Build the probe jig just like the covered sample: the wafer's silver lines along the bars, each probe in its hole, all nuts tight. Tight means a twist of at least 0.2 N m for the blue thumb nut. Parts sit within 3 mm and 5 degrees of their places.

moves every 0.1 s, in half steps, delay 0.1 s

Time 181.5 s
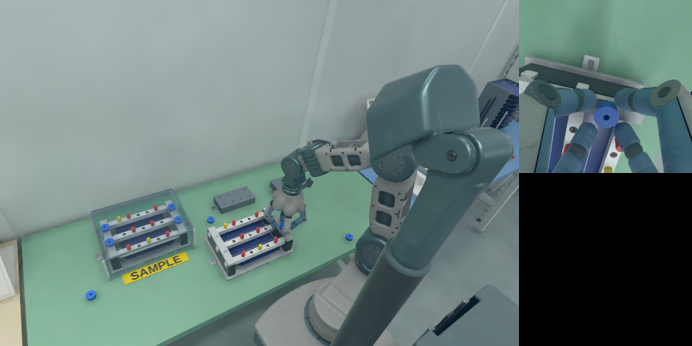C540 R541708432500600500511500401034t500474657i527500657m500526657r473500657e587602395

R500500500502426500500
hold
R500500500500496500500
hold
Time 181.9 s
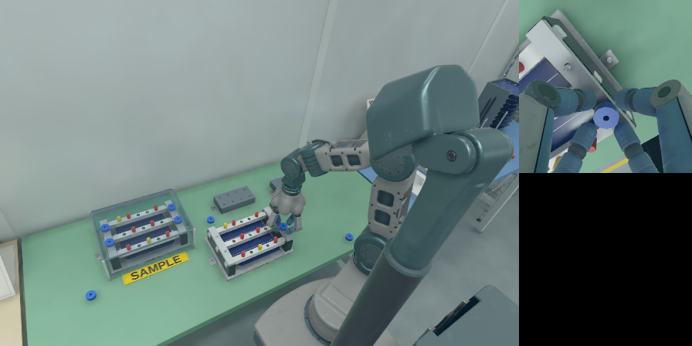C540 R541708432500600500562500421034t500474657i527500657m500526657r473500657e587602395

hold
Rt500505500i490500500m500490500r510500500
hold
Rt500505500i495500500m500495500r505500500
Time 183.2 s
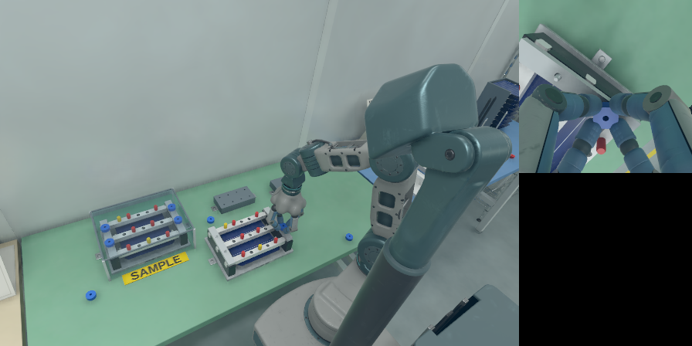C540 R541708432500600499531499405019t500481656i519500657m500520658r481500657e587602394

R498498500500624500500
R498498500500624500500
R498498500502624500500
R498498500502624500500
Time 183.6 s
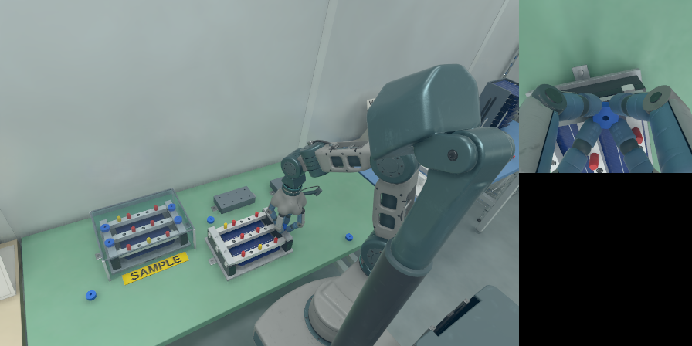C540 R541708432500600499445500416019t500481656i519500657m500520658r481500657e587603394

R498498500500624500500
R498498502500624500500
R498498502500622500500
R498498502500622500500e503506494
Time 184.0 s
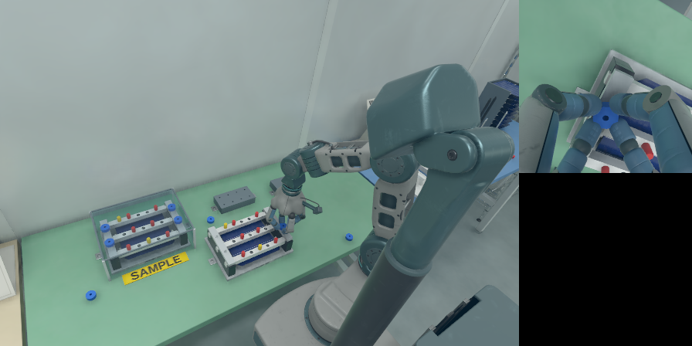C540 R541708432500600500400500491019t500481656i519500657m500519658r481500657e587602394

R498498502500624500500
R498498502502624500500
R498498502500624500500
R498498502500624500500
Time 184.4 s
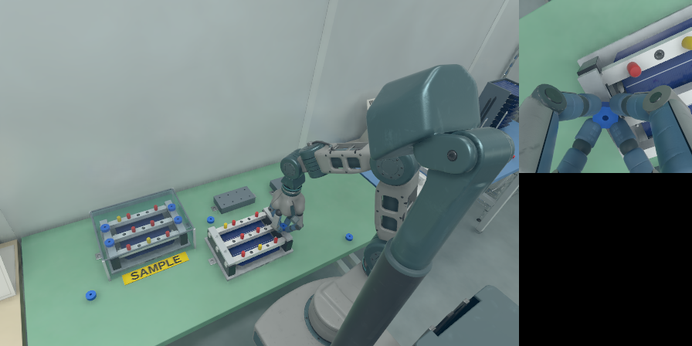C540 R541708432501600500431500572019t500481656i519500657m500519658r481500657e587603393

R500498502500624500500
R500498502500624500500
R500498502500624500500
R500498502500622500500e501506494
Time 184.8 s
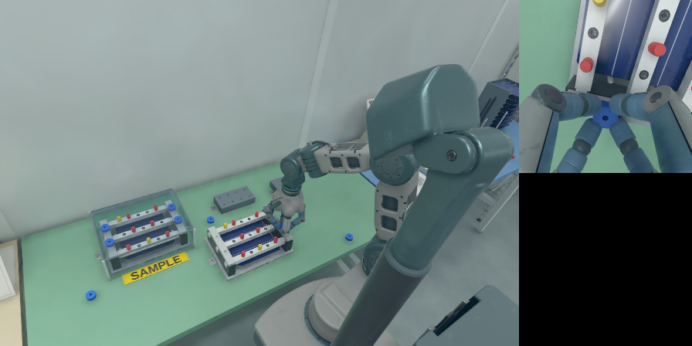C540 R541708432500600500514500599019t500481656i519500657m500519658r481500657e587603394

R500498502502622500500
R500498502502624500500
R500498502500624500500
R500498502500624502500
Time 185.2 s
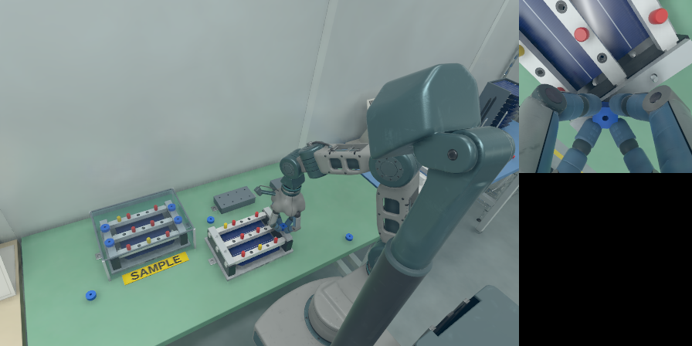C540 R541708432501600500586499551019t500481656i519500657m500519658r481500657e586604393

R500498500500624502500
R500498500500624500500
R500496500500596500500
R500496500500548500500
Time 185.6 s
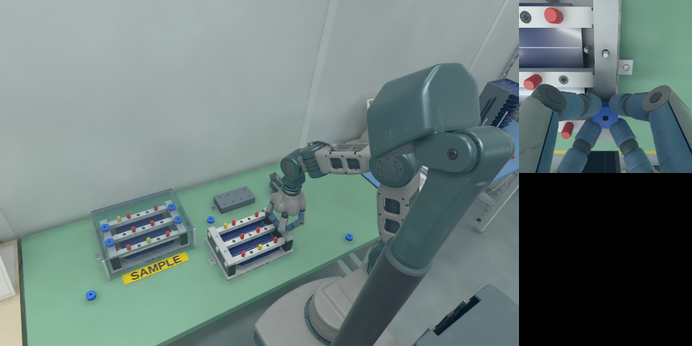C540 R541708432500600499594500466019t500481656i519500657m500519658r481500657e587604393

hold
R500498500500502500500
Re501506494
hold
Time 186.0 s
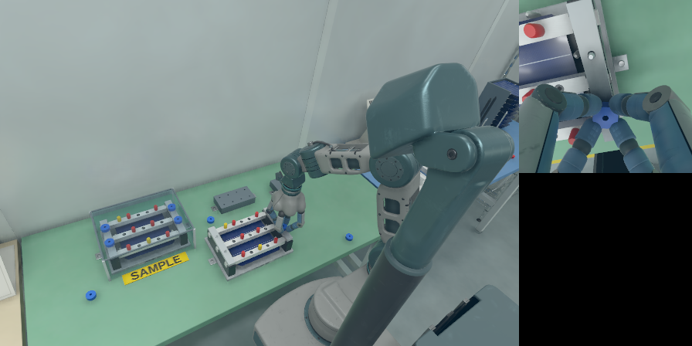C540 R541708432500600499589499455019t500481656i519500657m500519658r481500657e587605392

hold
hold
hold
hold
R500496500
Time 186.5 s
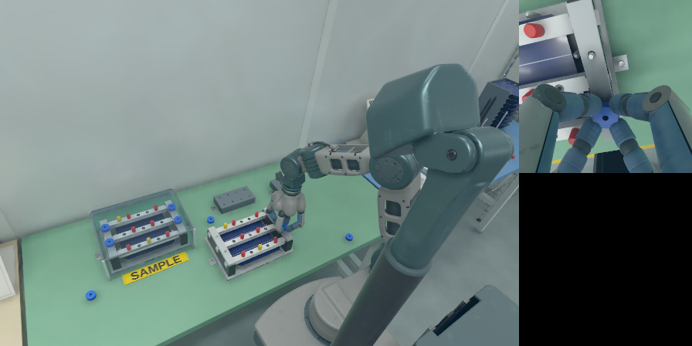C540 R541708432500600499589499455019t500481656i519500657m500519658r481500657e587605392

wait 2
Rt500509496i483501491m500482491r517501491
R500494500500492500500t500499500i500500501m500499500r499500500
R500494500500450500500t500498500i502500500m500502500r498500500
R500496500500404500500t500496500i504500500m500504500r496500500
R500498500500380500500t500496499i504500499m500504499r497500499
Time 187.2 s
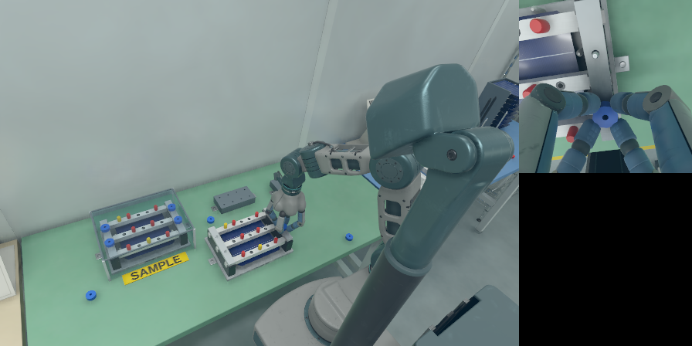C540 R541708432500600500597500478025t500479657i521500658m500522659r478500658e587604392

R500500500500376500500
R500500500500378500500t500499500i503500499m500503499r498500499
R500500500500378500500t500499501i502500500r498500500
R500500500500376500500m500501500
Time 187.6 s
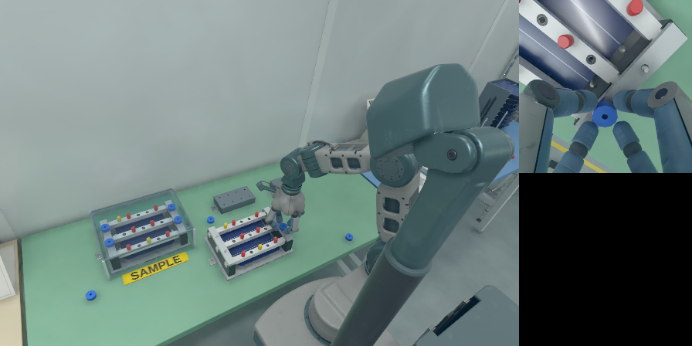C540 R541708432500600500585500553031t500475656i525500658m500525658r475500657e587604393

R500500500500376500500t500499501i501500500
R500500500500376500500e500504498
R500500500500378500500
R500500500500378500500
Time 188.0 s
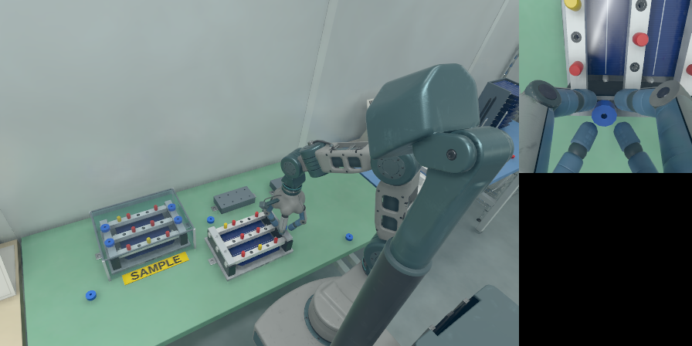C540 R541708432500600500511500599033t500474657i526500657m500527658r474500657e587603393

R500500500500376498500
R500500500500376498500
R500500500500378500500
R500500500500378500500
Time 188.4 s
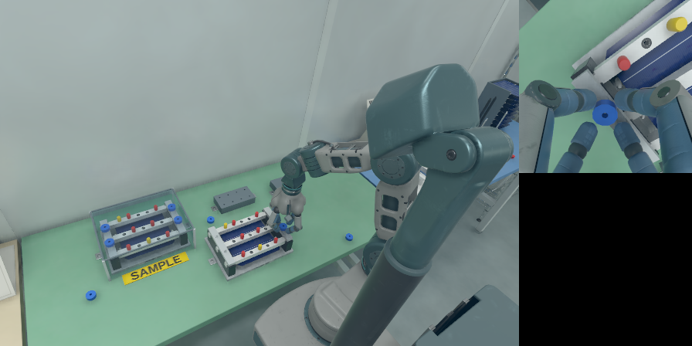C540 R541708432500600500429500571033t500474657i526500657m500527658r474500657e587603393

R498500500500376500500
R500500500500376500500
R500500500500378500500
R500500500502378500500
